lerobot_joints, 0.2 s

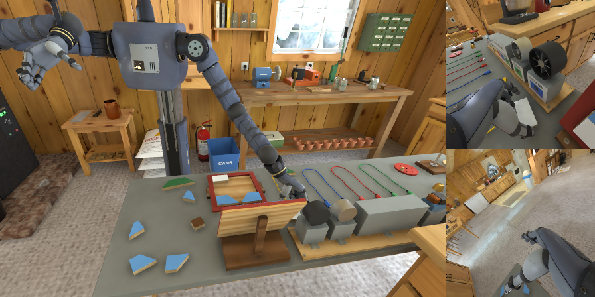R joints 98 41 -82 130 -135 86 -21, 530 -55 1310, 53 67 -52, 71 -69 -17, 96, tips 15 -12 123, 21 106 124, 4 106 125, -13 107 122, -28 104 102. L joints 0 33 18 71 -2 -51 89, 461 653 845, 43 1 -90, 2 -100 0, 53, tips 15 0 125, 15 -93 126, 6 -44 74, -10 -40 66, -22 -39 59. Torso joints 839. Base. Camera 1040 457 1428, -85 -10 -51, -13 99 2
{"right_j1.pos": 97.9, "right_j2.pos": 41.0, "right_j3.pos": -82.0, "right_j4.pos": 130.4, "right_j5.pos": -135.2, "right_j6.pos": 86.5, "right_j7.pos": -21.2, "right_grip.pos": 100, "right_thumb_x.pos": 14.9, "right_thumb_y.pos": -12.1, "right_thumb_z.pos": 123.1, "right_index_x.pos": 21.1, "right_index_y.pos": 105.6, "right_index_z.pos": 124.2, "right_middle_x.pos": 3.9, "right_middle_y.pos": 106.3, "right_middle_z.pos": 125.3, "right_ring_x.pos": -12.5, "right_ring_y.pos": 106.7, "right_ring_z.pos": 121.6, "right_little_x.pos": -28.2, "right_little_y.pos": 104.3, "right_little_z.pos": 102.2, "left_j1.pos": 0.5, "left_j2.pos": 32.6, "left_j3.pos": 17.5, "left_j4.pos": 71.1, "left_j5.pos": -1.9, "left_j6.pos": -50.6, "left_j7.pos": 89.0, "left_grip.pos": 56, "left_thumb_x.pos": 15.0, "left_thumb_y.pos": -0.1, "left_thumb_z.pos": 124.9, "left_index_x.pos": 14.6, "left_index_y.pos": -93.2, "left_index_z.pos": 125.5, "left_middle_x.pos": 6.0, "left_middle_y.pos": -43.6, "left_middle_z.pos": 73.9, "left_ring_x.pos": -10.0, "left_ring_y.pos": -40.1, "left_ring_z.pos": 65.7, "left_little_x.pos": -21.6, "left_little_y.pos": -39.4, "left_little_z.pos": 59.5, "t1.pos": 839.5, "forward.pos": 0.0, "left.pos": 0.0, "turn_left.pos": 0.0}

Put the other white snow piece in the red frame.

{"right_j1.pos": 97.9, "right_j2.pos": 41.0, "right_j3.pos": -82.0, "right_j4.pos": 130.3, "right_j5.pos": -135.2, "right_j6.pos": 86.5, "right_j7.pos": -21.2, "right_grip.pos": 100, "right_thumb_x.pos": 14.9, "right_thumb_y.pos": -12.0, "right_thumb_z.pos": 123.1, "right_index_x.pos": 21.1, "right_index_y.pos": 105.6, "right_index_z.pos": 124.3, "right_middle_x.pos": 3.9, "right_middle_y.pos": 106.3, "right_middle_z.pos": 125.3, "right_ring_x.pos": -12.6, "right_ring_y.pos": 106.7, "right_ring_z.pos": 121.6, "right_little_x.pos": -28.2, "right_little_y.pos": 104.3, "right_little_z.pos": 102.2, "left_j1.pos": 0.9, "left_j2.pos": 32.1, "left_j3.pos": 17.3, "left_j4.pos": 69.4, "left_j5.pos": -2.7, "left_j6.pos": -49.0, "left_j7.pos": 89.4, "left_grip.pos": 55, "left_thumb_x.pos": 15.1, "left_thumb_y.pos": 0.0, "left_thumb_z.pos": 124.9, "left_index_x.pos": 14.6, "left_index_y.pos": -93.1, "left_index_z.pos": 125.5, "left_middle_x.pos": 6.1, "left_middle_y.pos": -43.6, "left_middle_z.pos": 74.0, "left_ring_x.pos": -10.1, "left_ring_y.pos": -40.4, "left_ring_z.pos": 65.3, "left_little_x.pos": -21.4, "left_little_y.pos": -39.4, "left_little_z.pos": 59.5, "t1.pos": 839.5, "forward.pos": -0.1, "left.pos": 0.0, "turn_left.pos": 0.0}
